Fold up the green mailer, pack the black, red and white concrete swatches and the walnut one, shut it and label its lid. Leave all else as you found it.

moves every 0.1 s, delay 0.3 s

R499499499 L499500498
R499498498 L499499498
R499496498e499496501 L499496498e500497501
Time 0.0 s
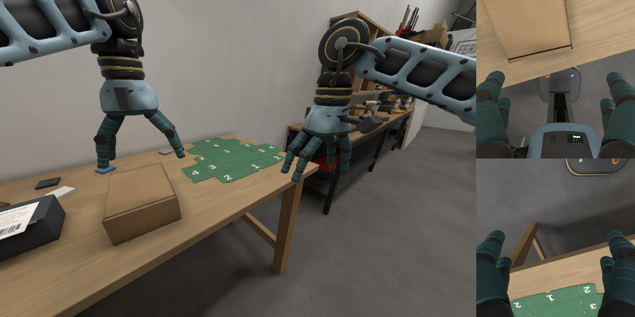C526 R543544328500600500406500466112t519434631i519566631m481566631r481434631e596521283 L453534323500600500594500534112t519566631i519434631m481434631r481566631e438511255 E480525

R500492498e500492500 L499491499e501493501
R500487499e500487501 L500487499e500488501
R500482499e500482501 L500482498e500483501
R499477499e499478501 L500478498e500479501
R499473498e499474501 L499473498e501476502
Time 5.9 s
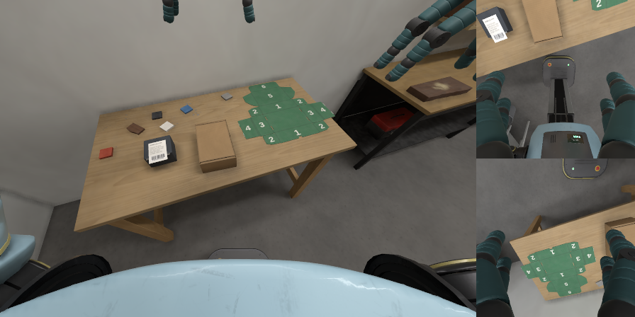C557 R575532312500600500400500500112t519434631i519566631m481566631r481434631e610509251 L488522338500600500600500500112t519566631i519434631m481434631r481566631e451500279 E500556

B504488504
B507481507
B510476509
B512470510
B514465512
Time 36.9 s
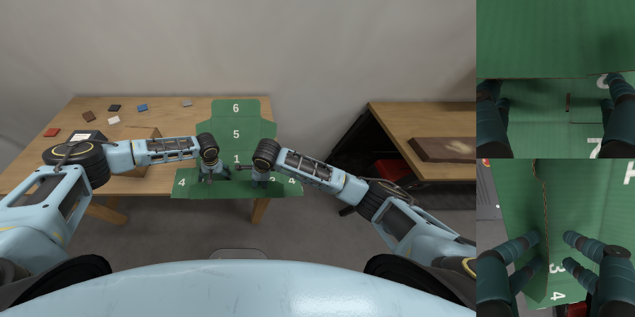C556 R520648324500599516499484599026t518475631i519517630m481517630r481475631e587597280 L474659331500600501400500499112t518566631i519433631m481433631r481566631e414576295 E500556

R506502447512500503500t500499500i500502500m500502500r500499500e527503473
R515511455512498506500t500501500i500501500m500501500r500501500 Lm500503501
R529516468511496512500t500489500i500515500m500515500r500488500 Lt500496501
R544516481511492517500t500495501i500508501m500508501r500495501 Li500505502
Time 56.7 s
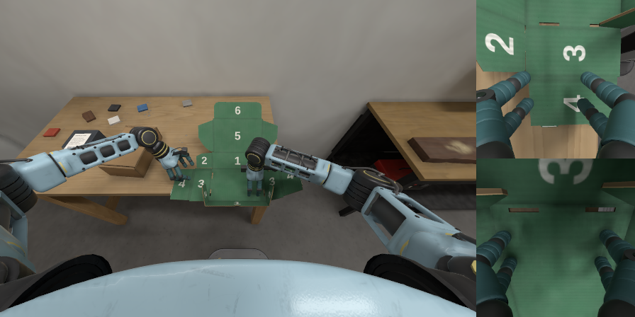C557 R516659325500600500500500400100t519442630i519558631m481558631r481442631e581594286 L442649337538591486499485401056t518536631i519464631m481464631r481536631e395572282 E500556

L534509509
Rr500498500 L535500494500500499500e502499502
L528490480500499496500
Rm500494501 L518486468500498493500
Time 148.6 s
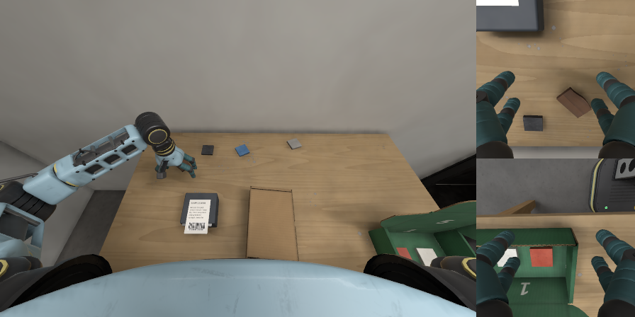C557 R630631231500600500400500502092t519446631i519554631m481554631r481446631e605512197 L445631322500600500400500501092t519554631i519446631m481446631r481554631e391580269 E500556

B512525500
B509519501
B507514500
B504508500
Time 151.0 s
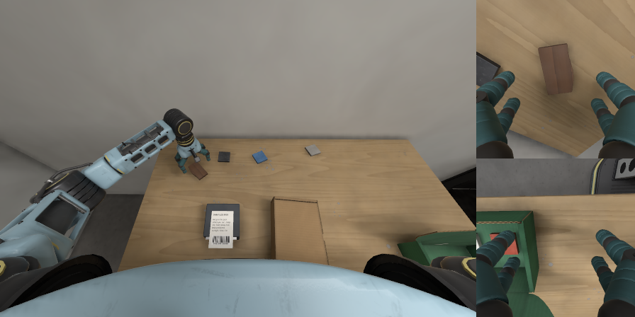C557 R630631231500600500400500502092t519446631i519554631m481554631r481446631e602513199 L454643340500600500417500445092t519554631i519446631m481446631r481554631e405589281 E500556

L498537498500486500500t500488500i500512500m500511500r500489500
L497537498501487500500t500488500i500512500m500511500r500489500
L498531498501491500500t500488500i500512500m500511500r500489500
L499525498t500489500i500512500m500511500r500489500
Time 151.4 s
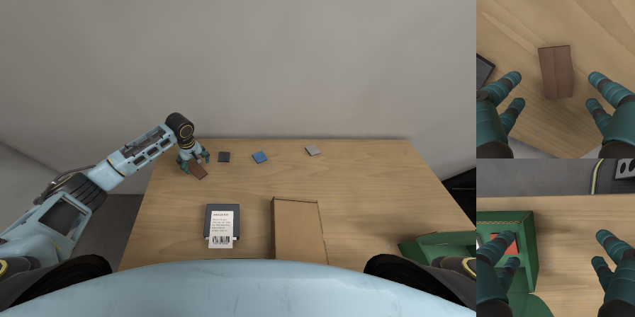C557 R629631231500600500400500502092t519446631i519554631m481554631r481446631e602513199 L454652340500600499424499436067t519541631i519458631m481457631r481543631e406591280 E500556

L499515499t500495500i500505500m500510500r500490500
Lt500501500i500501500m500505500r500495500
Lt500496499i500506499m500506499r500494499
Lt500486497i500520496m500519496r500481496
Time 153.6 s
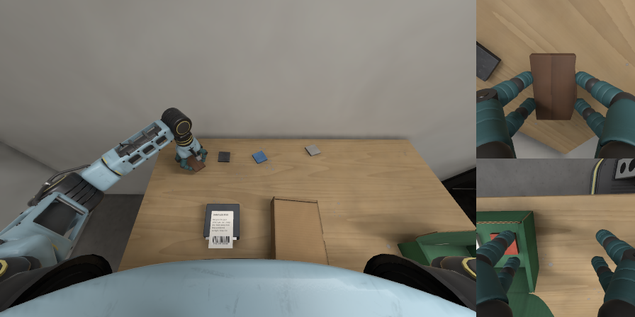C557 R629631231500600500400500502092t519446631i519554631m481554631r481446631e602513199 L454637338500600501417500444045t519529630i519468631m481468631r481531631e403587280 E500556

L511498463499533500500
hold
hold
hold
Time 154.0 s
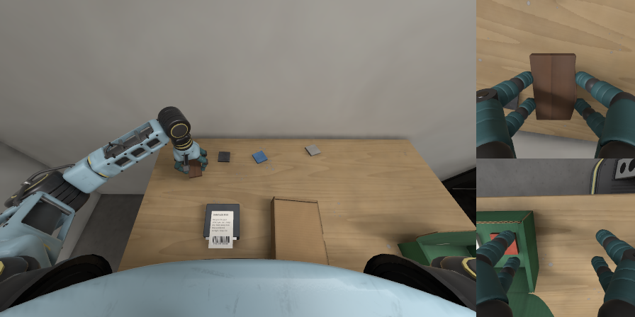C557 R630631231500600500400500502092t519446631i519554631m481554631r481446631e602512199 L459631324500600501400500491045t519529630i519468631m481468631r481531631e398585278 E500556

hold
hold
hold
hold
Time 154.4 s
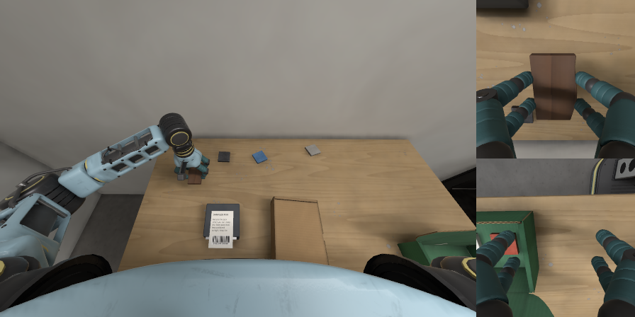C557 R629631231500600500400500502092t519446631i519554631m481554631r481446631e602512199 L460631321500600500400500501045t519529630i519468631m481468631r481531631e397585277 E500556

L499499499
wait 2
B499499500
B498495500
B495490500
B492484500
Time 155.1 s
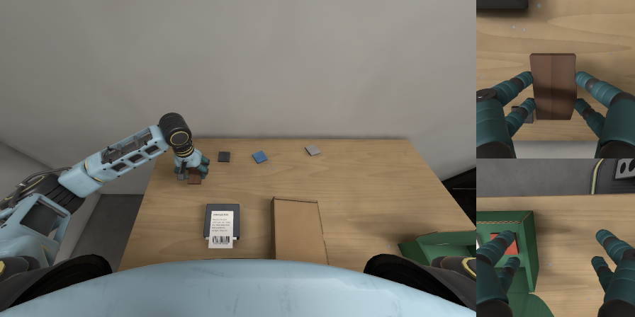C557 R630631231500600500400500502092t519446631i519554631m481554631r481446631e602512199 L460631321500600500400500501045t519529630i519468631m481468631r481531631e397585277 E500556

B489478500
B487473501
B484469501
B481464500
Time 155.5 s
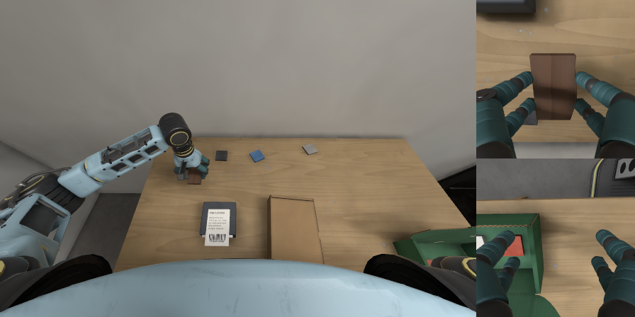C557 R630631231500600500400500502092t519446631i519554631m481554631r481446631e601512199 L460631321500600500400500501045t519529630i519468631m481468631r481531631e397585277 E500556

B479459500
B477455501
B475451501
B474447501
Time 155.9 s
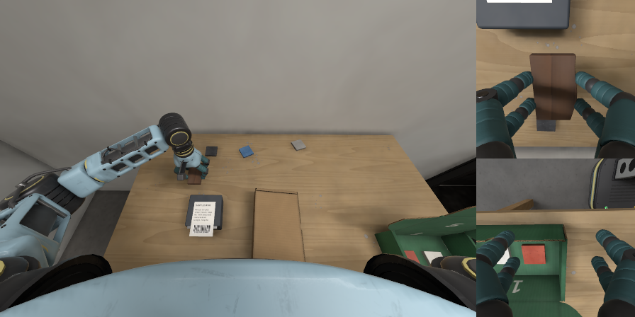C557 R630631231500600500400500502092t519446631i519554631m481554631r481446631e600512199 L460631321500600500400500501045t519529630i519468631m481468631r481531631e396585278 E500556

B472444501
B470441501
B469438500
B468436500
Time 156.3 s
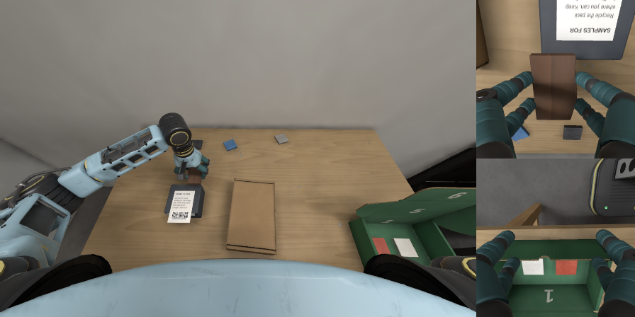C557 R630631231500600500400500502092t519446631i519554631m481554631r481446631e602512199 L460631321500600500400500501045t519529630i519468631m481468631r481531631e398585277 E500556

B467435501
B466434501
B466433501
B466432501
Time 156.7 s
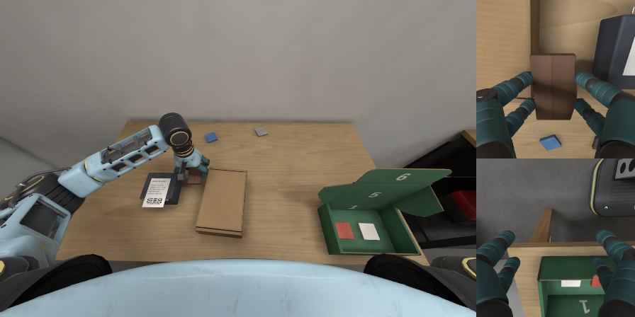C557 R630631231500600500400500502092t519446631i519554631m481554631r481446631e598512200 L459631321500600500400500501045t519529630i519468631m481468631r481531631e394585279 E500556

B466432501
B466433501
L499500499 B467435501
B468436501
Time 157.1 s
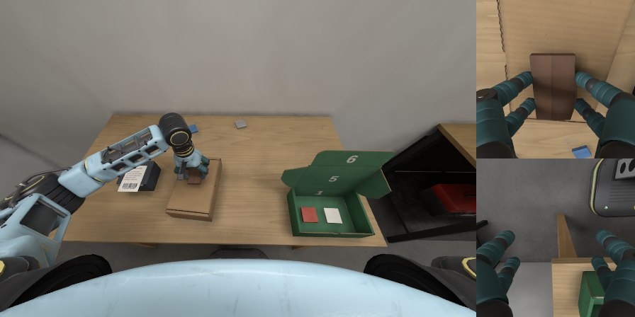C557 R629631231500600500400500502092t519446631i519554631m481554631r481446631e598512200 L459631321500600500400500501045t519529630i519468631m481468631r481531631e394585279 E500556

B469438501
B470440501
B471443500
B472446500
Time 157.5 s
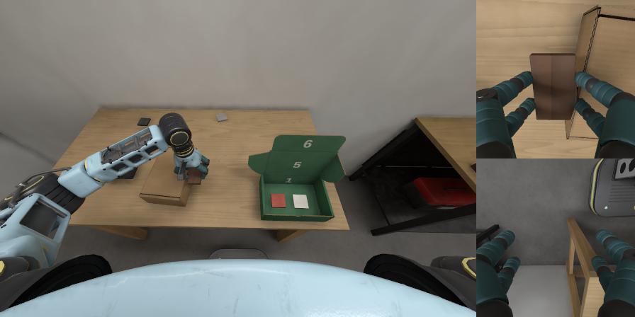C557 R629631231500600500400500502092t519446631i519554631m481554631r481446631e602512199 L459631321500600500400500501045t519529630i519468631m481468631r481531631e397585277 E500556

B474450501
B477453501
B479457500
B481462500
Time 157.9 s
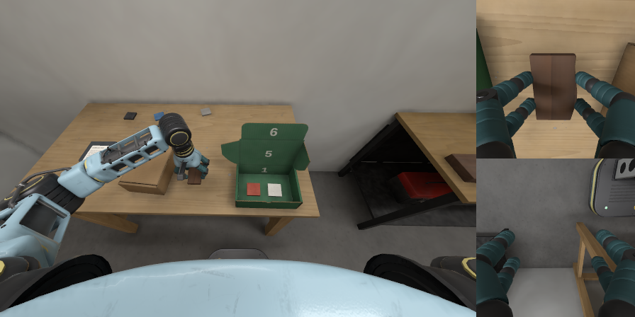C557 R629631231500600500400500502092t519446631i519554631m481554631r481446631e601512199 L459631321500600500400500501045t519529630i519468631m481468631r481531631e397585277 E500556

B483467501
B486472501
B488477500
B491482500
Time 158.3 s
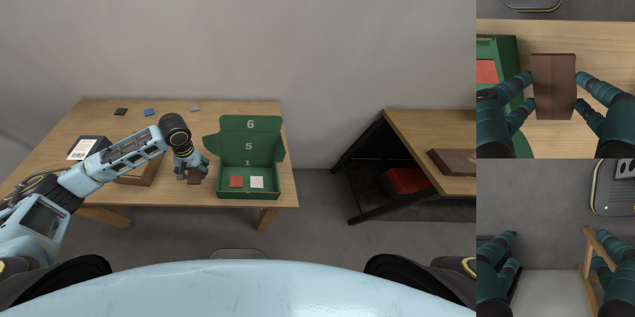C557 R629631231500600500400500502092t519446631i519554631m481554631r481446631e599512200 L459631321500600500400500501045t519529630i519468631m481468631r481531631e395585278 E500556

B494488500
Lt499488497i501522494m501521495r501481496 B497493500
hold
hold
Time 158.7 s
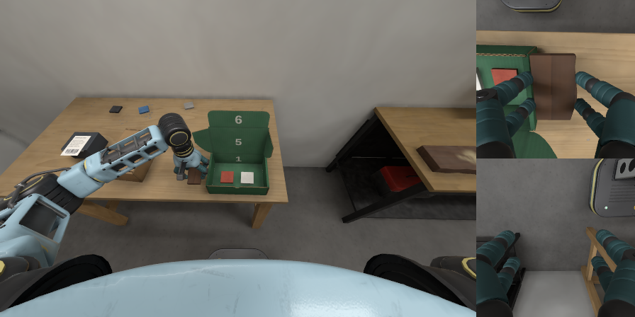C557 R629631231500600500400500502092t519446631i519554631m481554631r481446631e601512199 L459631321500600500400500501045t519529630i519468631m481468631r481531631e396585277 E500556

hold
hold
Lt500486497i501522494m501521495r501480495
hold
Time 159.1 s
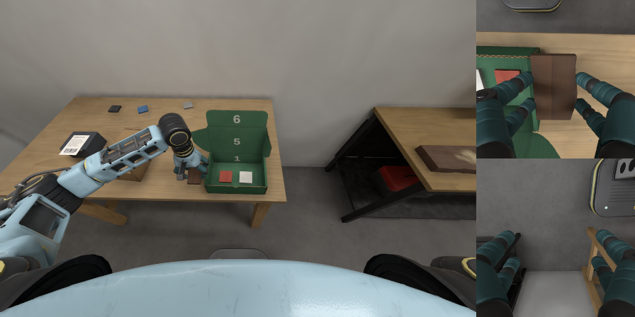C557 R629631231500600500400500502092t519446631i519554631m481554631r481446631e602512199 L459631321500600500400500501045t518529630i519468631m481468631r481531631e397585277 E500556

hold
hold
L519500506
L539499512500501500500
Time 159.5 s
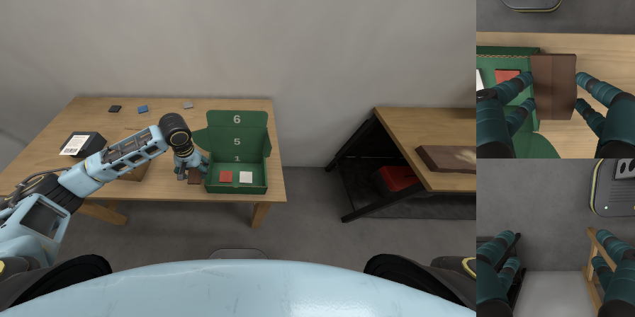C557 R629631231500600500400500502092t519446631i519554631m481554631r481446631e602512199 L459631321500600500400500501045t518529630i519468631m481468631r481531631e397585277 E500556

L557499517
L562500518
L560504518501501500500
L552509515501502499500
L535508510
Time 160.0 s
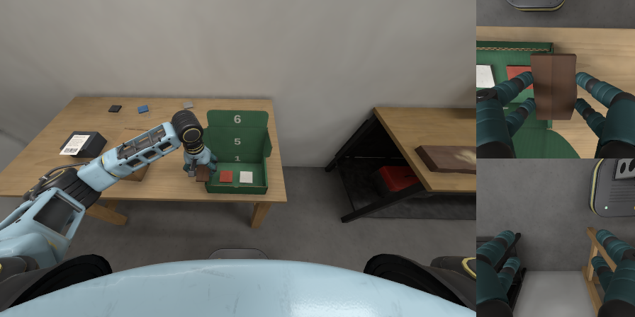C557 R630631231500600500400500502092t519446631i519554631m481554631r481446631e602512199 L472631325500600499400500502045t518529630i519468631m481468631r481531631e411587286 E500556

L517505504501501499500
hold
hold
hold
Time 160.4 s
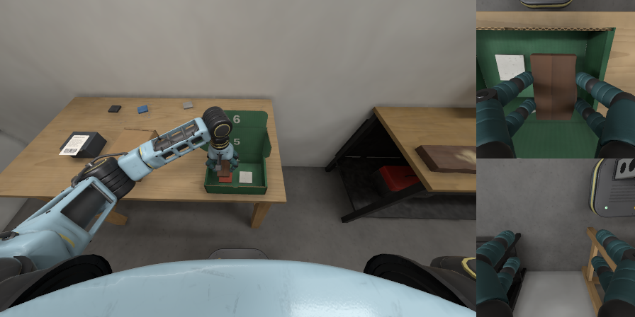C557 R629631231500600500400500502092t519446631i519554631m481554631r481446631e601512198 L488634330500600499400500504045t518529630i519468631m481468631r481531631e423588291 E500556

hold
L499520499
L498539499
L498550498
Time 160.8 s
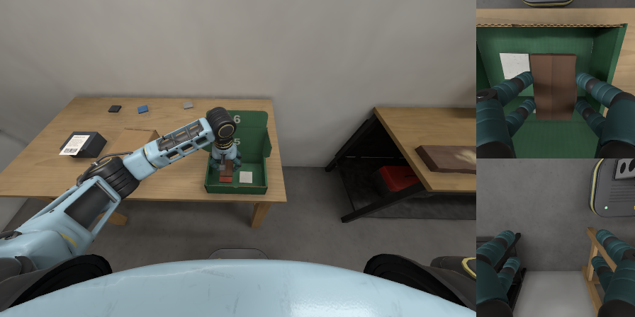C557 R629631231500600500400500502092t519446631i519554631m481554631r481446631e602512199 L488634330500600500400500504045t518529630i519468631m481468631r481531631e423588291 E500556

L498548498
L499538499
L499528499
L499516499
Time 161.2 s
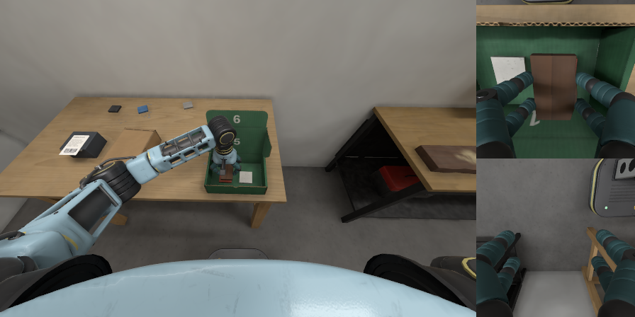C557 R629631231500600500400500502092t519446631i519554631m481554631r481446631e602512199 L488646330500600500400500504045t518529630i519468631m481468631r481531631e424592288 E500556

hold
hold
hold
Lt500490498i500517496m500516497r500485497
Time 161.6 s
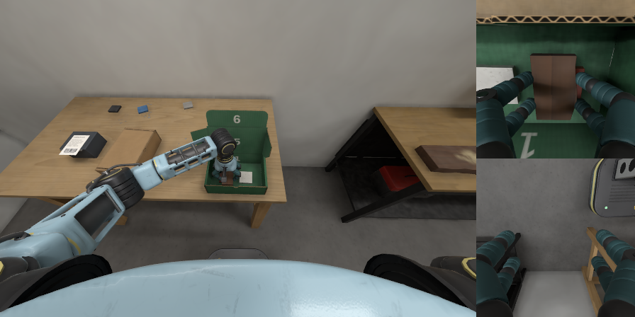C557 R629631231500600500400500502092t519446631i519554631m481554631r481446631e602512199 L488655330500600500400500504045t518529630i519468631m481468631r481531631e425594287 E500556

Lt500497499i500506499m500505499r500495499
Lt500501500i500499500m500499500r500501500
Lt500503500i500497500m500497500r500503500
Lt500505500i500495500m500495500r500505500
Lt500518500i500483500m500483500r500517500
Lt500522500i500480500m500480500r500521500
Lt500517500i500484500r500517500
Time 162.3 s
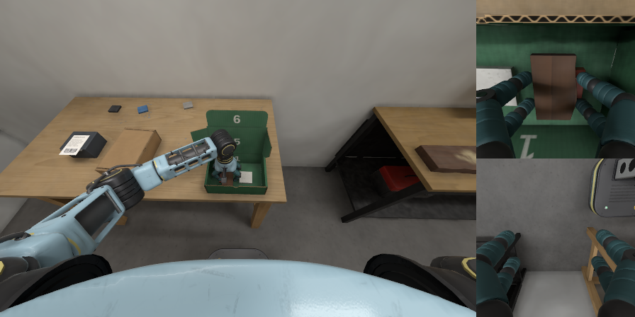C557 R629631231500600500400500502092t519446631i519554631m481554631r481446631e602512199 L488655330500600500400500504053t518534630i519464631m481464631r481535631e425594287 E500556

Lt500508500r500509500
L499500499m500497500
Lm500499500
hold
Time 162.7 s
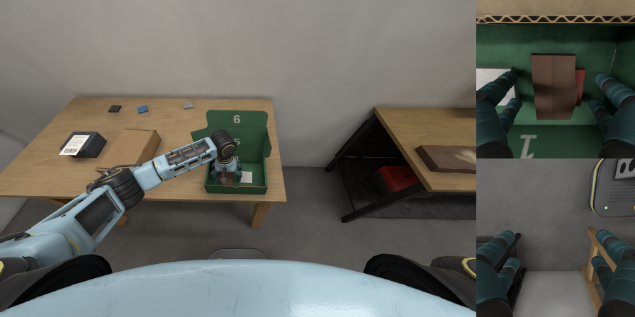C557 R629631231500600500400500502092t519446631i519554631m481554631r481446631e602512199 L488655330500600500400500504090t518554631i519447631m481447631r481553631e425594287 E500556

L499498499
L499489499
L499477499
L499460499
L496448499
L485445495500501500500
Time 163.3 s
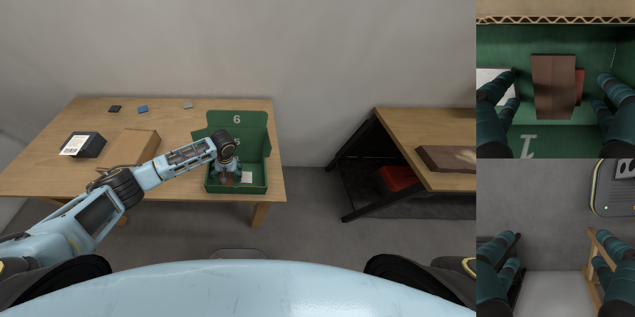C557 R629631231500600500400500502092t519446631i519554631m481554631r481446631e602512199 L488653330500600500400500504092t518554631i519446631m481446631r481554631e424594287 E500556

L472450490500502500500
L456466485
L444482481499503500500
L437494479
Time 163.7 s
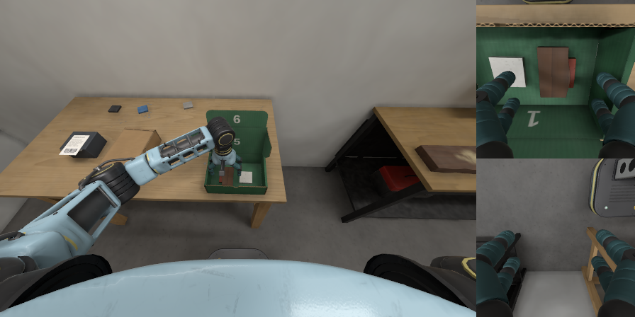C557 R629631231500600500400500502092t519446631i519554631m481554631r481446631e601512198 L484636329500600501400500504092t518554631i519446631m481446631r481554631e419589288 E500556

L438498479499503501500e447487469
L455499484
hold
L491500496
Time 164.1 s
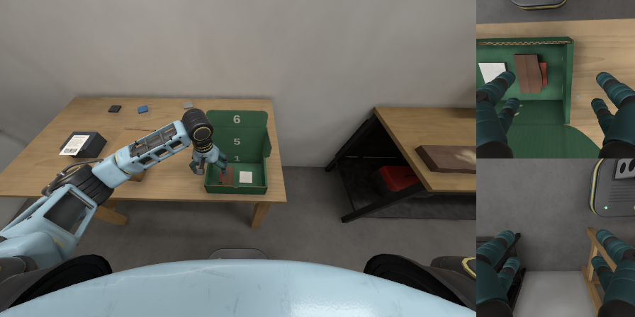C557 R629631231500600500400500502092t519446631i519554631m481554631r481446631e602512199 L466631323501600501400501507092t518554631i519446631m481446631r481554631e403587281 E500556

hold
hold
hold
hold
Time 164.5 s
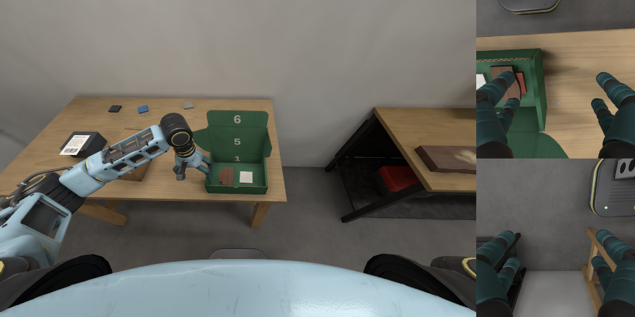C557 R630631231500600500400500502092t519446631i519554631m481554631r481446631e602513199 L460631321500600500400500508092t518554631i519446631m481446631r481554631e398585278 E500556

hold
L498500499
hold
hold
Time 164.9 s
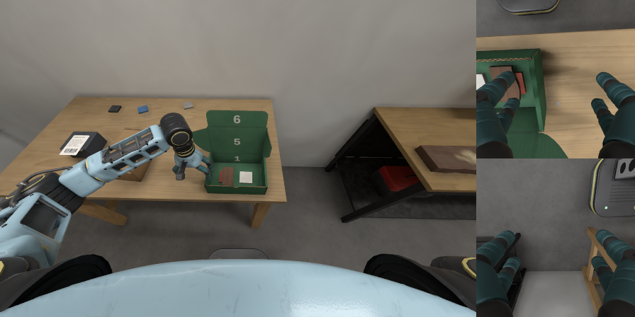C557 R630631231500600500400500502092t519446631i519554631m481554631r481446631e602513199 L460631321500600500400500508092t518554631i519446631m481446631r481554631e398585278 E500556

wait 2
B502503500
B505508500
B509515500
L497501501 B513521499
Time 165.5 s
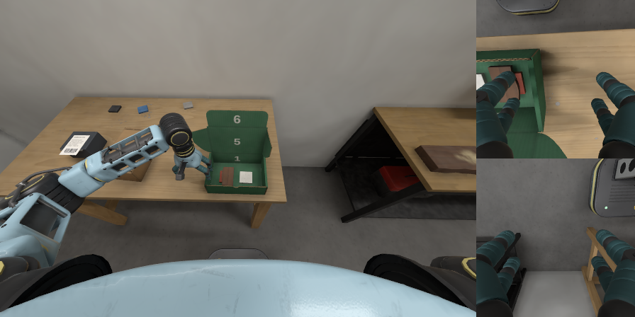C557 R629631231500600500400500502092t519446631i519554631m481554631r481446631e602513199 L460631321500600500400500508092t518554631i519446631m481446631r481554631e397585278 E500556

B517526499
B520532499
B523537499
B526542499
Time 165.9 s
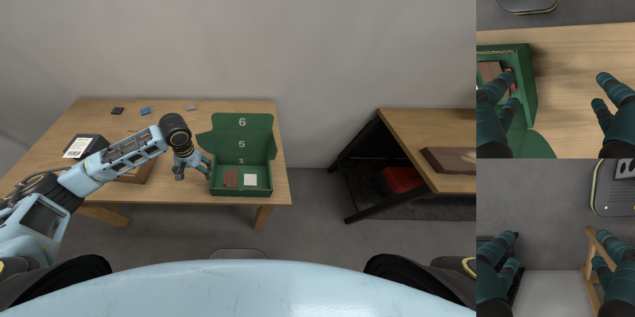C557 R629631231500600500400500502092t519446631i519554631m481554631r481446631e603512198 L459631321500600500400500508092t518554631i519446631m481446631r481554631e398585277 E500556

B529546499
B532550499
B534553499
B536556499
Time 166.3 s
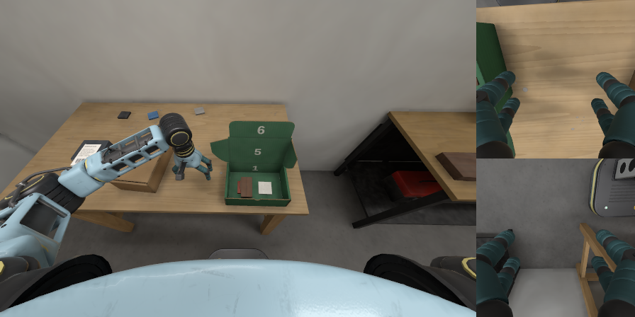C557 R629631231500600500400500502092t519446631i519554631m481554631r481446631e601512199 L459631321500600500400500508092t518554631i519446631m481446631r481554631e397585278 E500556

B537559499
B539561498
B539562498
B540563498
